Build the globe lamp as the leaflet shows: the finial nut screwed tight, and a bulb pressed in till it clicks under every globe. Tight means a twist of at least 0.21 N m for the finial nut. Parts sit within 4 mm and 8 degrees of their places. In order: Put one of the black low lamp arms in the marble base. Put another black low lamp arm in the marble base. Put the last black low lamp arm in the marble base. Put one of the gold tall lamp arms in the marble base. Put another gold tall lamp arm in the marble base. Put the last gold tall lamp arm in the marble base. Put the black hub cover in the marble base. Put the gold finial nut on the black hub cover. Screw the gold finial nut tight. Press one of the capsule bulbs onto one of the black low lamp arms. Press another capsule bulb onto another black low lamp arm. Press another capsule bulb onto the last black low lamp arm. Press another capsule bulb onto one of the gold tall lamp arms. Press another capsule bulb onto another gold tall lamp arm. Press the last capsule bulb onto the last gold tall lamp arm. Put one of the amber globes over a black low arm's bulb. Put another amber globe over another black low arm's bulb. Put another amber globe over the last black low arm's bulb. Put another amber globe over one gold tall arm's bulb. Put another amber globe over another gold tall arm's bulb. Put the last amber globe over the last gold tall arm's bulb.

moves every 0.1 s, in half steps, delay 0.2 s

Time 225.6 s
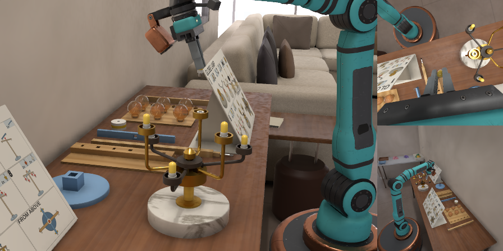C519 R508557533532595493477501403013

R501536374498502500500
R501542401
R501546434
R500532467
hold
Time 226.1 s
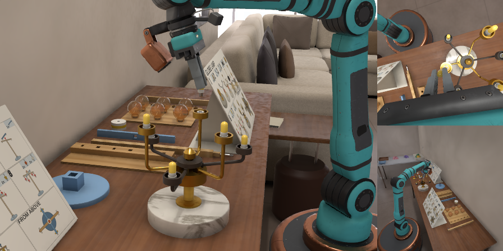C519 R508565506532595493476501403013

R501504496
R502500500
hold
hold
hold
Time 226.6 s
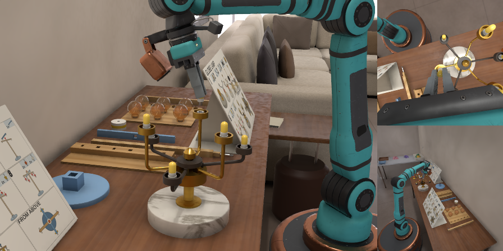C519 R507567504532595492476500403013

hold
R505498503
hold
hold
R502496501
R502496501
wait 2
R502508501
R502520501
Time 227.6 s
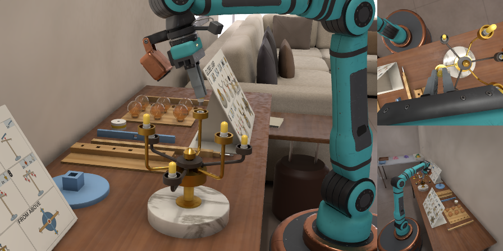C519 R508567504532595492476500403013

R502522501
R502518501
R504514501
R504510501
R504506501
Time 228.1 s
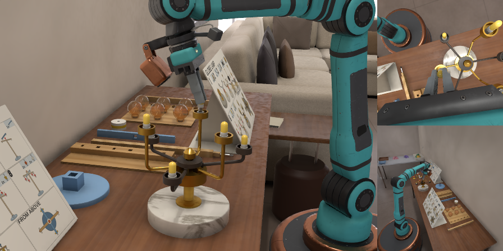C519 R508572504532594492476500403013

hold
hold
hold
R502502501
R502508501
R502512501
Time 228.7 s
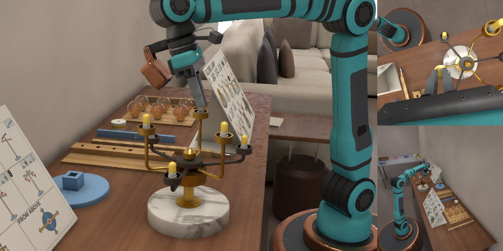C519 R508573504532595492476500403013

R504514501
R504516499
R506520499
hold
hold
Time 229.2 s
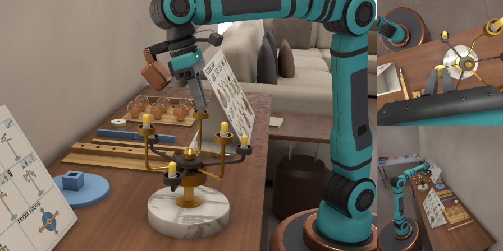C519 R508574505532595492476500403013

R503510497
R501502498
R502494500
R502488500
hold
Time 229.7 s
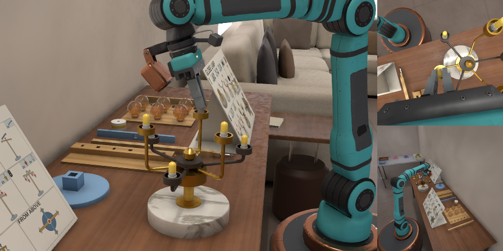C519 R508574505532594492476500403013

hold
hold
R503490503500500500513
hold
hold
hold
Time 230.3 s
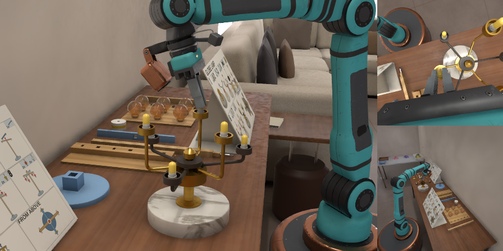C519 R508573504532595492476500403026

R502498500
hold
hold
R497478503
R490458509500500502504
R482442529
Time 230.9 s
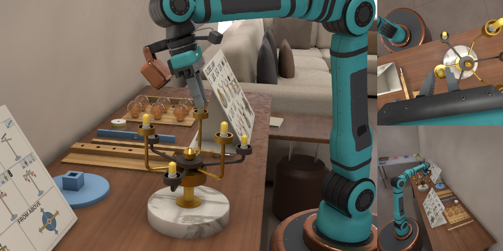C519 R507572505532595492476500403026

R479442557501500504506
R475460589501500504500
R469482615501500506507
R466500628501498506500
R465512632502498508506
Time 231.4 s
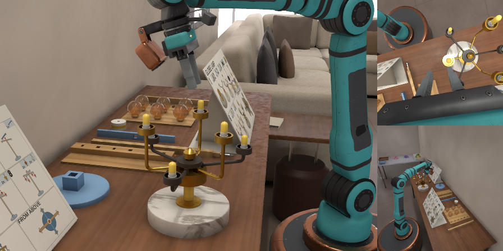C519 R502563518529595493476500403042

R465518634502498508500
R465524634502498508506
R465526634502498508500
R464530632504498507506
R465532632504500507500
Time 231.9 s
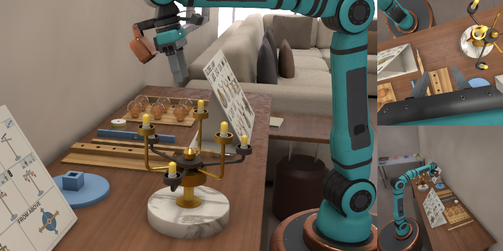C519 R494567546525597493477499403054

R465532631504500507506
R465534631502498508500
R465534632502498508506
R465536631502498510500
R465536631
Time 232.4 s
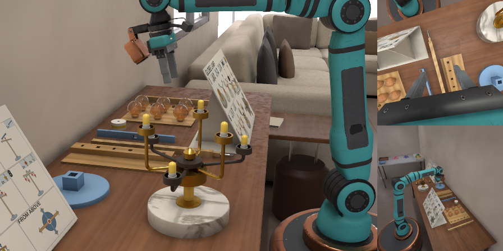C519 R486574574520598494477499403072

R464536631504498507500
R464536631504498507500
R464536631504498509500
R466536631
R465536631504500507500
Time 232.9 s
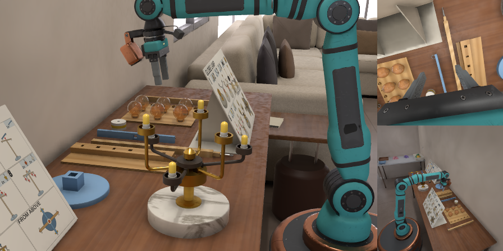C519 R478582602515599496478499402072

R465536630504500507500
R463536631504498507500
R463536631502498508500
R463538631502498508500
R464538630502500508500
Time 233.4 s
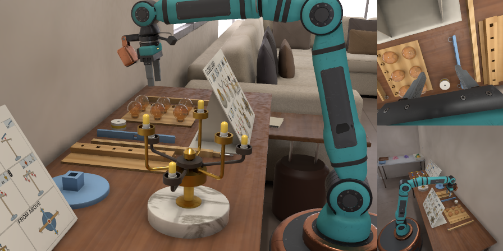C519 R470590629510599497479499402072

R464538630504500507500
R464540630504498507500
R464542628504498507500
R464544628504498507500
R465544626504500507500
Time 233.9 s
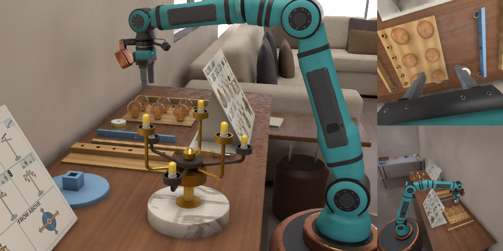C519 R462599657505600498480499402072

R467548619504500507500
R473544599
R480540573501498506500
R488526541
hold
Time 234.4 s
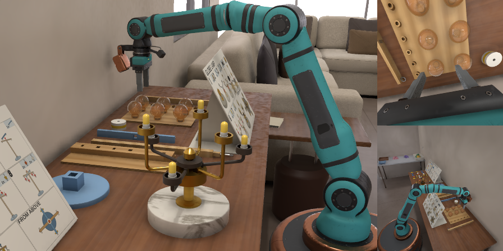C519 R455608679502600499480500402072

hold
hold
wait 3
R499498496
hold
hold
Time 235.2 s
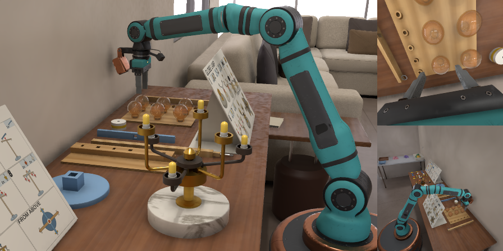C519 R454611683500600499481499402072

R502496498
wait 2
R502520500
R502542500
R502558500
R502558498502500500500
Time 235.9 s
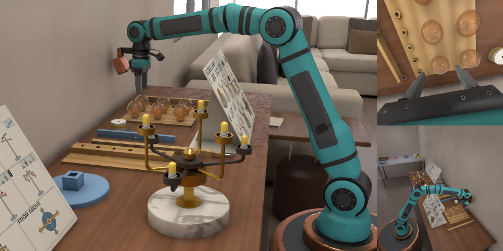C519 R454611682500600500481500402072

R502552498
R502542498
R502526500
hold
hold
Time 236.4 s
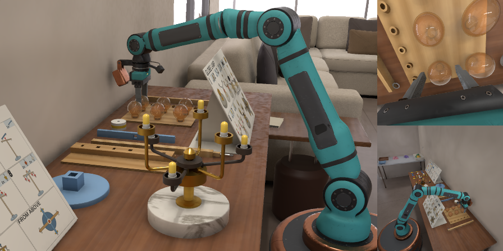C519 R454624682501600500481500402072

R502498500500500500481
hold
hold
hold
hold
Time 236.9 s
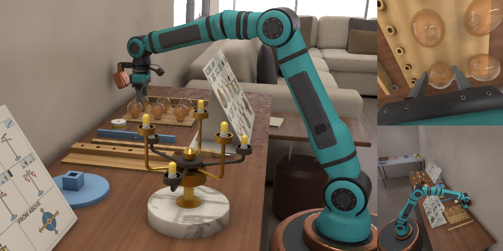C519 R454625682501600500481500402057

R502496498500500500496
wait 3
R502476500
R501450496
R505416483
R507396464
R510390439
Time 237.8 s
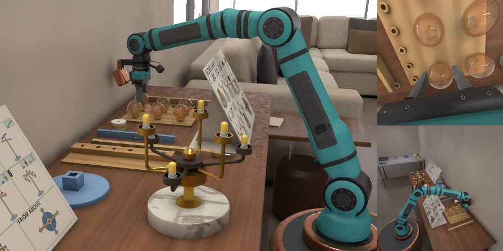C519 R454619682501600500481500402057

R514396418500502500500
R517408401
R519416390
R521426381
R522436377
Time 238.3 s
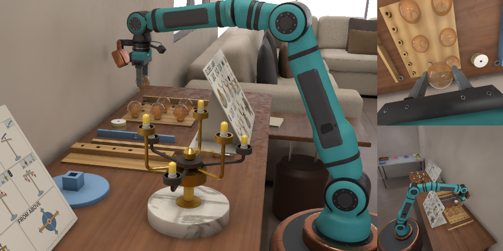C519 R457598665500600501480501402057

R523444375
R521448373
R523452373
R523454371498502500500
R525458370
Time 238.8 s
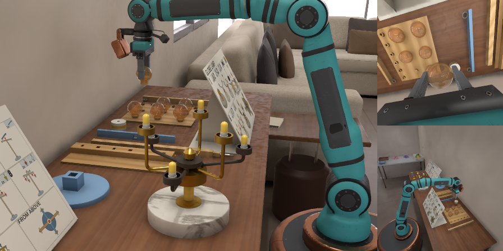C519 R461586638500600501480501402057

R524460368
R525464368
R525466368
R523466368
R523466368
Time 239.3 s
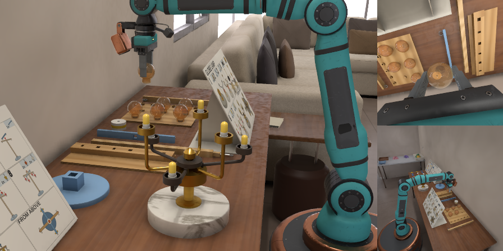C519 R466578610500600501479501402057

R523468368
R525468368
R525468368498502500500
R525468368
R525468368
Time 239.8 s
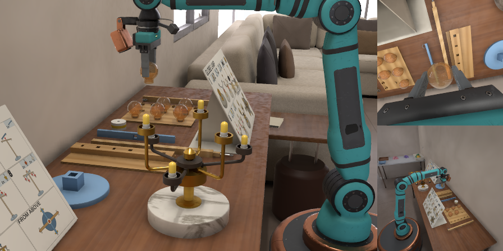C519 R470572581500600501479501402057

R524468368
R524466368
R524466368500502498500
R526468367
R523468368
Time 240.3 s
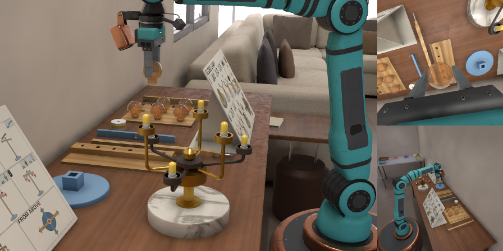C519 R475565553500600501478501402057

R525468367
R523468367
R525468367
R524470367
R524472367498502500500
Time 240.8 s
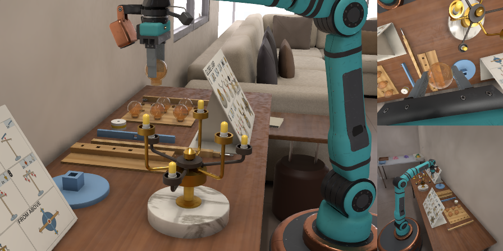C519 R480559524501600501477501403057

R524476367
R524478367
R525482364
R525488364
R525494364
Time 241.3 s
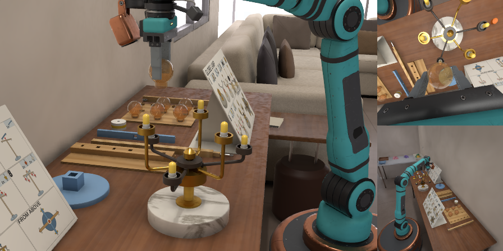C519 R485554495501600501476501403057

R525502366
R525512366
R524530371
R522548379
R520572396498502499500
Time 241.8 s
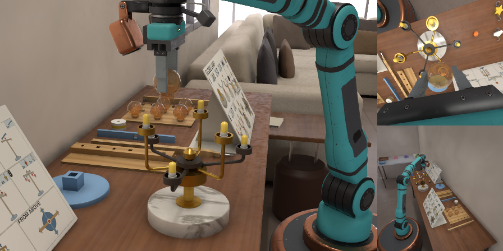C519 R489556466501600501476501403057

R518590420
R512588450
R508574473
R504544491
R503520497500500502500
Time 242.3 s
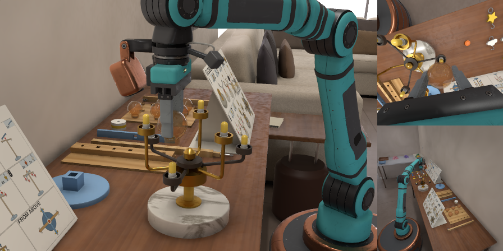C519 R492573450502600500476500403057

hold
hold
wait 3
R503496503
hold
R505496503
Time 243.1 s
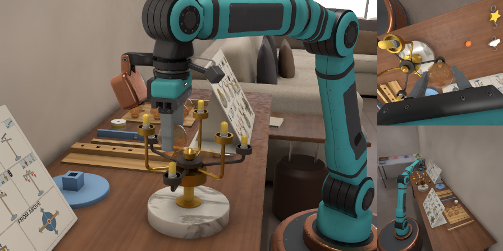C519 R492576449501600500476500403057

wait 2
R502496501
hold
R502500501
R502516501
R502534501
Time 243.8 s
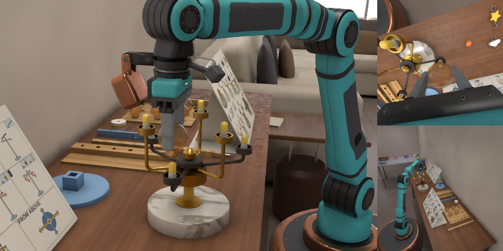C519 R492576450501600500476500403057

R502544500
R502544500
R502534500
R502524501
R502516501
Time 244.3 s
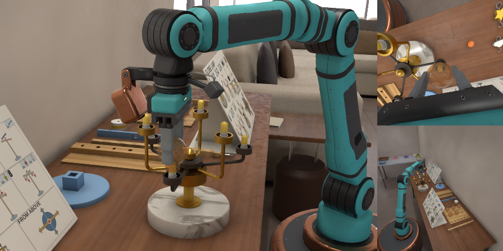C519 R492585450501600500476501403057

R502512501
R502512501
R502512501
hold
hold
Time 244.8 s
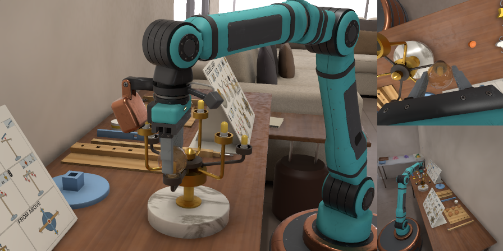C519 R492589450501600500476501403057

hold
R504496501500500500513
hold
hold
R502498500
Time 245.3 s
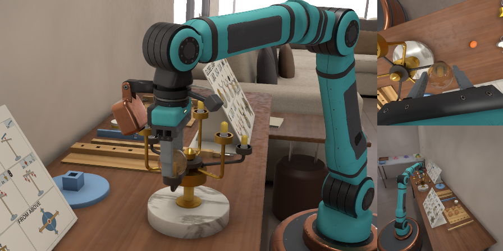C519 R492589450501600500476501403070

hold
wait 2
R502476501
R502454501
R502434501
R501426504
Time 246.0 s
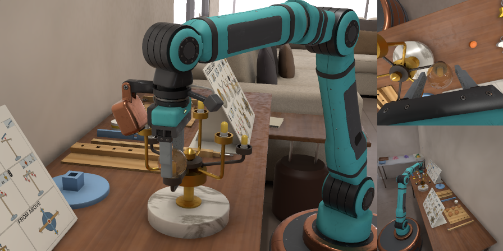C519 R492587450501600500476501403070

R498412517
R495402536
R490408568500498500500
R485424597
R478450619
